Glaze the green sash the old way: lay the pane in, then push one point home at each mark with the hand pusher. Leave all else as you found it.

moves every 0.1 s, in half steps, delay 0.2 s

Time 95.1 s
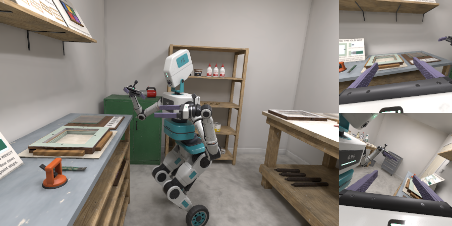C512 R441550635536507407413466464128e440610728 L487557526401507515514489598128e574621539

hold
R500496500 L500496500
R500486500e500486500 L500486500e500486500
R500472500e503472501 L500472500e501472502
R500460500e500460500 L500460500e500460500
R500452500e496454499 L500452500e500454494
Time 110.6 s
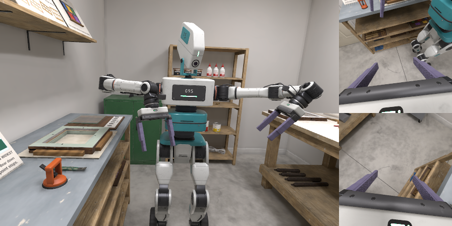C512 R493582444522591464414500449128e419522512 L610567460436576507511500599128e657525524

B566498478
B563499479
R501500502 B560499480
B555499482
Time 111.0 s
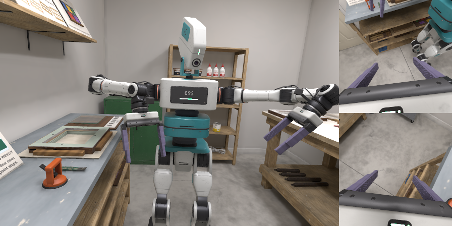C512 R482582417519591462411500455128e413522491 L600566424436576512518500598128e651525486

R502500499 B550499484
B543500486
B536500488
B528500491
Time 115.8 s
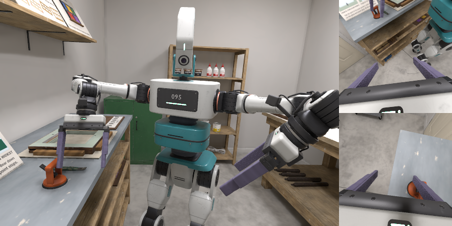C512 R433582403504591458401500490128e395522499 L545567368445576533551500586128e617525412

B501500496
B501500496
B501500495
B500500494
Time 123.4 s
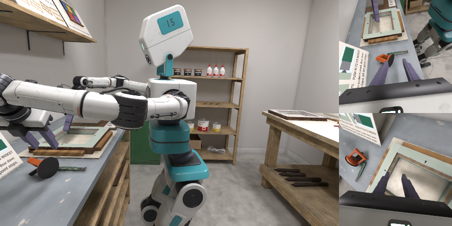C512 R375580489488588455466539585024e418525586 L403566408497577564600500504052e479525372

R512492427482518478500
R510492427482518476500
R510494427481518479500
R509492425481518479500
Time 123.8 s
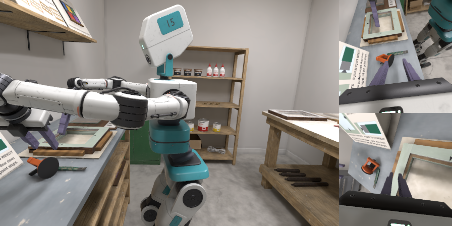C512 R378579473497583444486555582019e416528576 L403566408497577564600500504052e479525372

R509492425481518479500
R509492425481518479500
R510492427482518478500
R508492428482518478500
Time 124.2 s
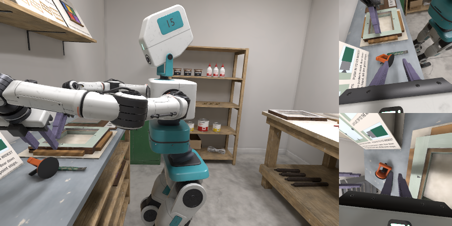C512 R380577456501574433508567574019e414532568 L403566408497577564600500504052e479525372

R508492428481518479500
R507498430483516480500
R505506433486514483500
R504518440491508492500
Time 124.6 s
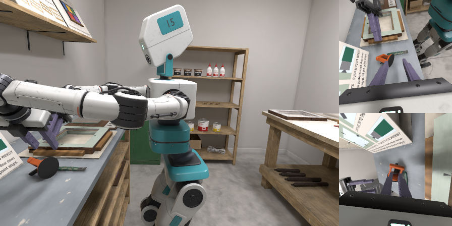C512 R382576440504564424529573562019e414536558 L403566408497577564600500504052e479525372

R502528449
R500528462
R500522473
R499512485500502500500 L500500500
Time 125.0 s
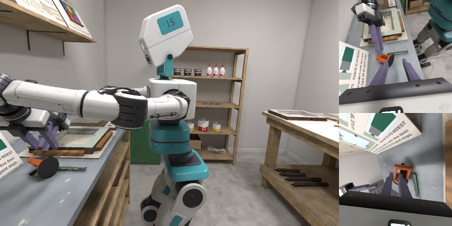C512 R383581428503561421533574559019e415540548 L403566408497577564600500504052e479525372

R501504496
hold
hold
hold
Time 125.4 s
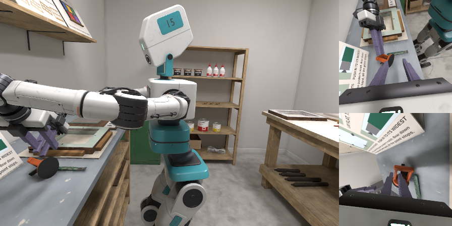C512 R383583426503561421534574558019e416541546 L403566408497577564600500504052e479525372

R500508487
R499516477502500499500
R500518475
R499516479
R500516481
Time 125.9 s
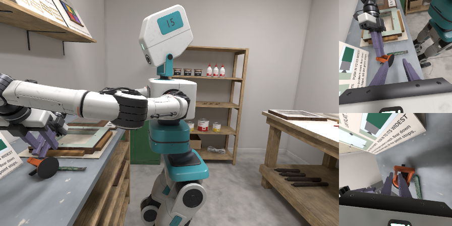C512 R383585423503562422534573559019e417542541 L403566408497577564600500504052e479525372

R501514483
R501508489
hold
hold
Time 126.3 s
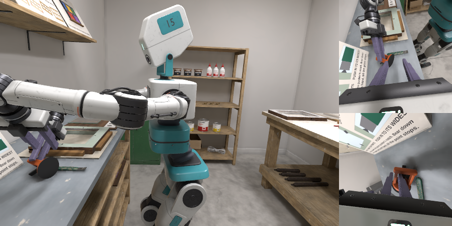C512 R383588419503562422534573559019e418544537 L403566408497577564600500504052e479525372

R499500503501500502481
hold
hold
hold
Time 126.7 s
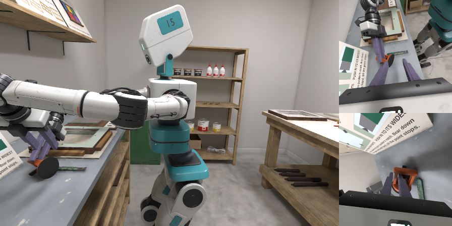C512 R383588419503562422533573559019e418544538 L403566408497577564600500504052e479525372

hold
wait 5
R499496498
hold
hold
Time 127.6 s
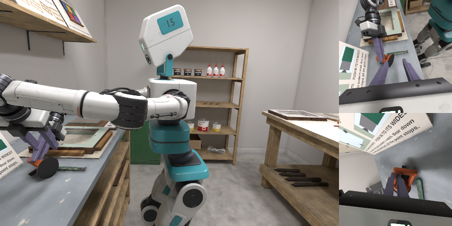C512 R383588419503562422533573559009e418544537 L403566408497577564600500504052e479525372

hold
R501490502
R502476506
R501452510
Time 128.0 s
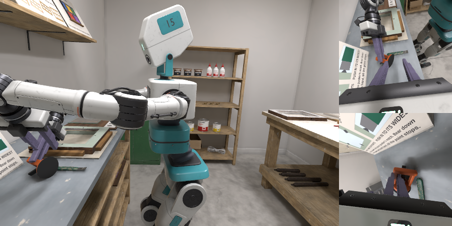C512 R383587419503562422533573559009e418543537 L403566408497577564600500504052e479525372

R498430513
R494420521
R490428527501498502500
R484454528502494514500
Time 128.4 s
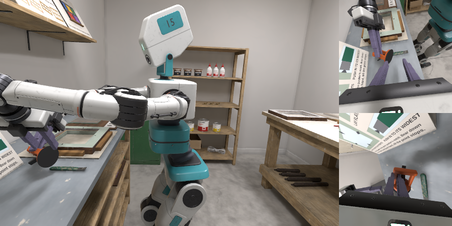C512 R382574422502562422533573559009e416535541 L403566407497577564600500504052e479525372

R478480528502492527500
R475498531504490532500
R469504535505490534500
R470506537504488532500
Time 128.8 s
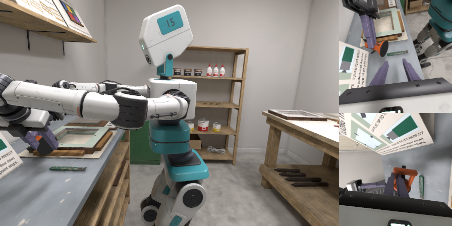C512 R378568429496564423517576563009e415531547 L403566408497577564600500504052e479525372

R470506537504488532500
R468508538506490532500
R468508538506490532500
R468506538504490532500
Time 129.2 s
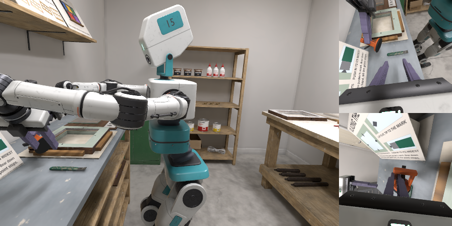C512 R371569437485564425492575566009e414530555 L403566408497577564600500504052e479525372

R468506536504490532500 L497500503500498500500
R468508536506490532500 L485498520500492500500
R470506537507490534500 L468498538500484500500
R468504538505490534500 L450496559500474500500
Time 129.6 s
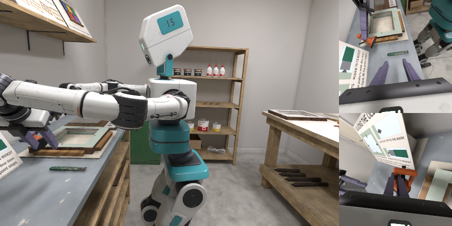C512 R363571445475562426469567567009e414531562 L401566409496577564600500507052e478525372

R468504538504488532500 L438494575500468500500
R470506537504488532500 L432494581500466500500
R469504535504490532500 L431494579501464502500
R469504535504490532500 L433494579501464502500e475478519
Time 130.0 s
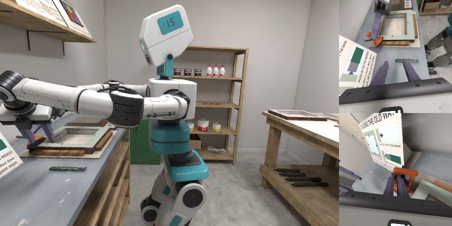C512 R356572454466557426447553566009e414533570 L388565424482577561596499529052e474524374

R469504535505490534500e506504530 L433494579501464502500e466474526
R468506538505490534500 L431492579501464502500
R468504538506490532500 L433494577501464502500
R470506537506490532500 L433492577501464502500
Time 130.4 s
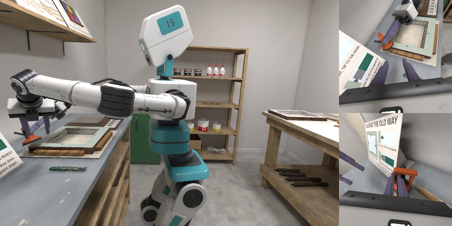C512 R349573461457550424430535562009e416534577 L373564442466577554584500554052e467519380

R469502535505490534500 L434494576500464500500
R471504535505490534500 L434494576500464500500
R471502535504490532500 L436494574499464503500
R476502529504492526500 L447494562499470503500
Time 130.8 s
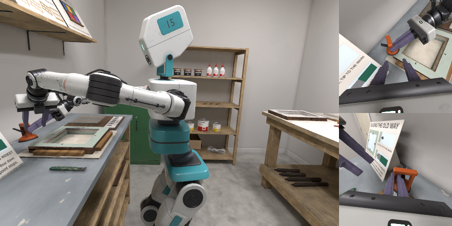C512 R342575469452541423419513557009e417538583 L359563459453577543567499574052e455513392

R482502521502494520500 L460494545501478502500
R489500512 L477496520501488502500
R495498504501500504500 L491498505
hold
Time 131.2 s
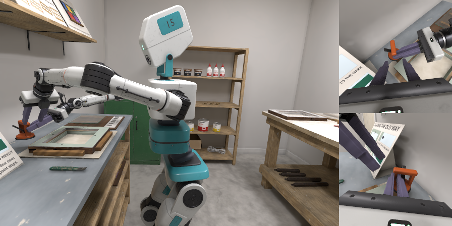C512 R338575474450536421416500554009e419543586 L350563469446577535554499584052e449509403

hold
R502500499
B501500494
B502500484
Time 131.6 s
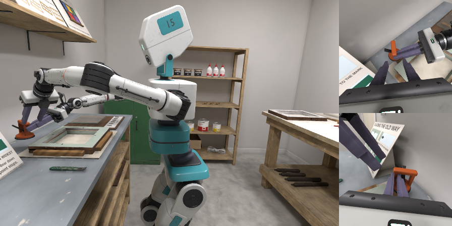C512 R338575474450536421416499554009e418542586 L350562469446577535554500584052e449509404

B504500472
R499500504 L499500504 B505500462
R499500504 B506500452
B507499443
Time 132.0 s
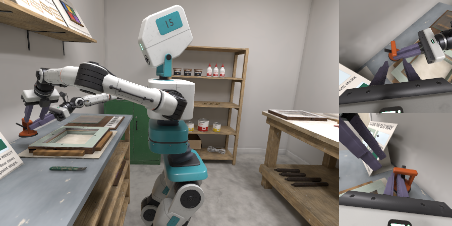C512 R335575488443536426420499560009e424542593 L346562482449577539560500580052e439509409

R501498502 L501498502 B509499436
B510500431
L501500502 B510500427
B510499424
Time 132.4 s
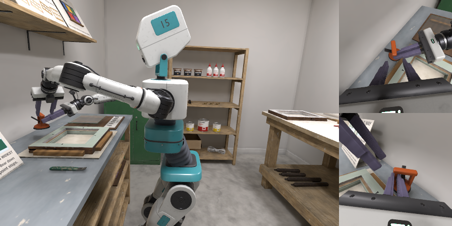C512 R332575523430536438433499575009e439542609 L341562515457577548574500567052e419509425

R501498502 B510499424
B510499425
B509499428
B508499433
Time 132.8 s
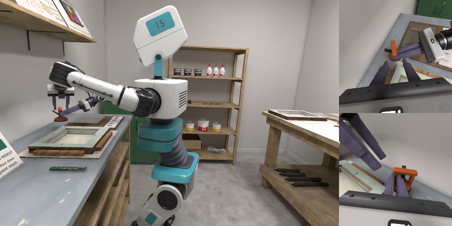C512 R337575565418536456453499588009e462542623 L344562555470577557588500547052e398509449

B508500440
R499498498 B507500447
B506500456
R499498498 L499498498 B505500466
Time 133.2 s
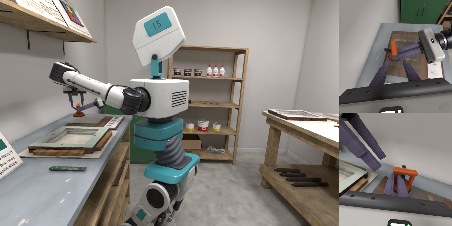C512 R348575597411536472470499595009e482542630 L354562586481577561595500530052e387509472

R499498498 B503500477
L499500496 B501500489
R499498496 L499500496
hold
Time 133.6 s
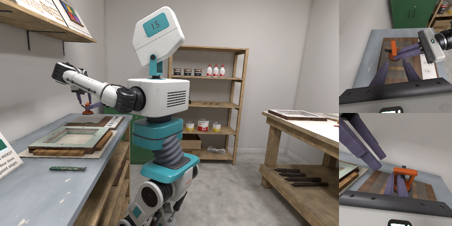C512 R354575609409536479478499597009e490542632 L359562597486577563597500522052e383509481

hold
hold
hold
hold
R501522502
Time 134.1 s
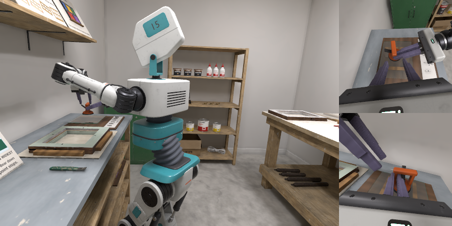C512 R354575609409536479477499597009e490542632 L359562597486577563597500523052e383509481

R501542504497500499500
R501540502
R501528502
R500520500
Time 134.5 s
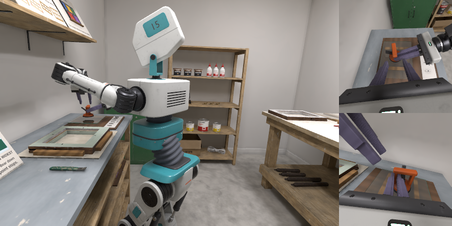C512 R354582609409536479477501597009e489547631 L358562597486577563597500523052e383509481

R501516502500500500510
R501508502
hold
hold
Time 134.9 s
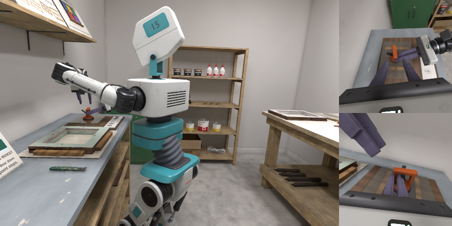C512 R354585609409536479477500597009e489549631 L359562597486577563597500523052e383509481

hold
hold
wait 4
R499502503
hold
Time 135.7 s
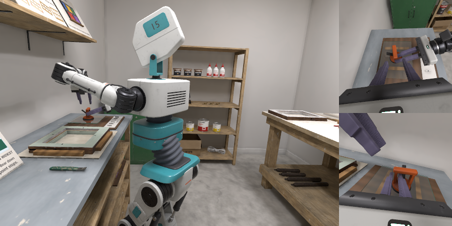C512 R354585609409536479477501597019e489549631 L359562597486577563597500523052e383509481

hold
R509498503
R521494506
R530486507
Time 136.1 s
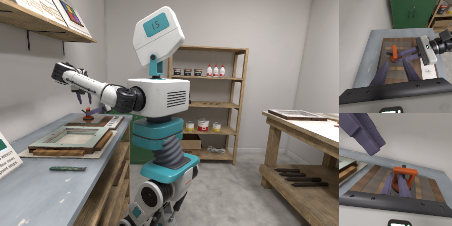C512 R355585609409536479477501597019e490549631 L358562597486577563597500523052e383509481

R540484506499500498540 L501500502
R558482510500502494540 L497504509
R572480514501504489540 L496510520
R571490512501506479540 L496514533
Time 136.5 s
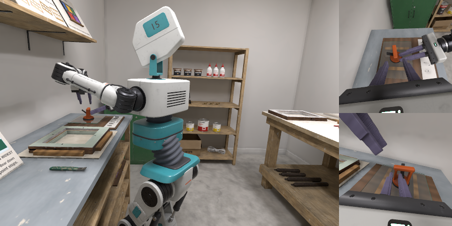C512 R364582612410538480478501598025e499543636 L358563598486577563597500523052e383509482

R566502508503510470524 L492518540
R562506509501512466500 L488520542
R562506509501512466500 L488518542
R564506509503512465500 L492514534
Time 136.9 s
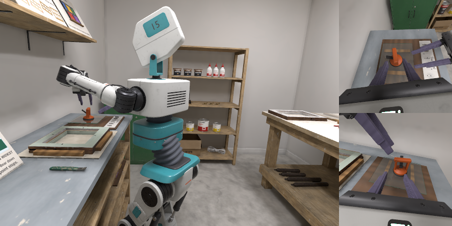C512 R379581615418555487486503599070e508535639 L356567606486577562597500522052e385513491

R564506509503512463500 L495512525
R564506509501512464500e501460497 L496504514
R566506508503512465500
R566504508503512465500
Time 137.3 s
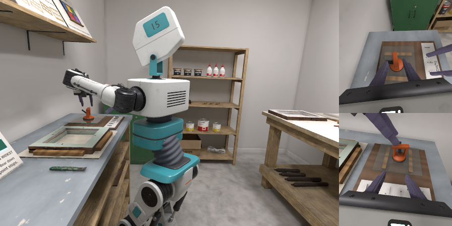C512 R393582617434575495497503600070e511528639 L355569612486577563597500522052e387516498

R563502507501512466500
R552502506501510470500
R539502504501508479500
R521502501502504487500
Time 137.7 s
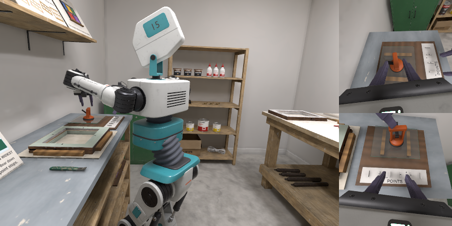C512 R407583619453588502506501600070e511522639 L355569612486577563597500523052e387516497

hold
R500500500499500498500
hold
hold
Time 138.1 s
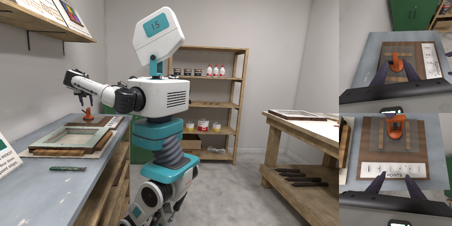C512 R410583619458591504508500600070e510521638 L355569612486577563597500523052e387516497

L496516512
L492530526
R500502500 L492536532500498500500
L493532530
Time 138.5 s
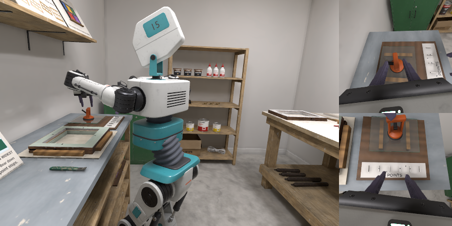C512 R410583619458591504508500600070e510521638 L354572614486577563597500523052e388519501

L495530518
L498528507
L501530502
L501534502
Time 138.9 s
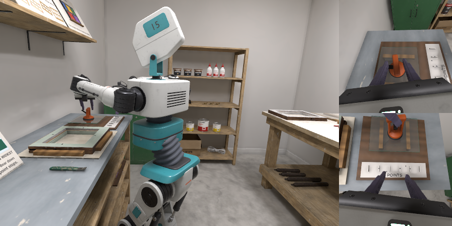C512 R410583619458591504508500600070e510521638 L353578619485576563597500523052e390524506

L501534502
L503534501
L504522501
L505508503
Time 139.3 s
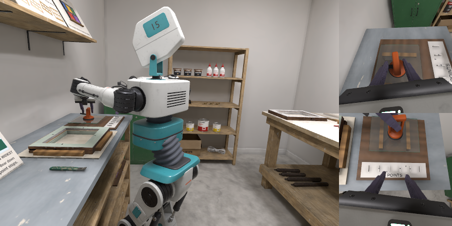C512 R410583619458591504508500600070e510521638 L352585619484576563597500524052e390527507

L503496503
L504484505
L502472506500500500500
L499472503
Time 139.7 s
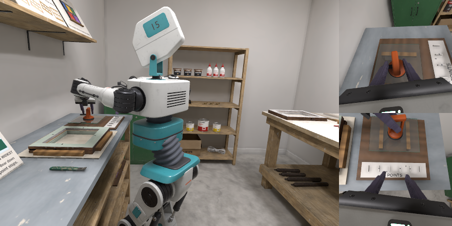C512 R410583619458591504508500600070e510521638 L353584620485577563597500523052e391527507

L498482501
hold
hold
L500500500500500500460
